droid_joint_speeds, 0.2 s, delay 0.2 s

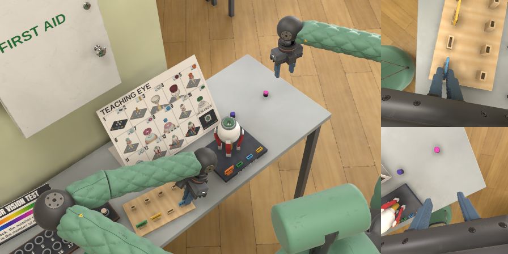R joints 124 52 -112 100 -69 92 -135, 765 -325 241, 0 0 -100, -1 -100 0, 51. L joints 111 44 -113 135 96 -98 3, 518 200 41, -4 41 -91, 100 10 0, 9. Torso joints 484. Base. Camera -231 373 1418, 60 -18 -78, -38 -92 -8

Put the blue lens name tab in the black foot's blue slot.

[0.00, 0.00, 0.00, 0.00, 0.00, 0.00, 0.00, 0.54, 0.02, 0.01, 0.02, 0.00, 0.03, -0.02, -0.02, 1.00, 0.000, 0.000, 0.000, 0.00]
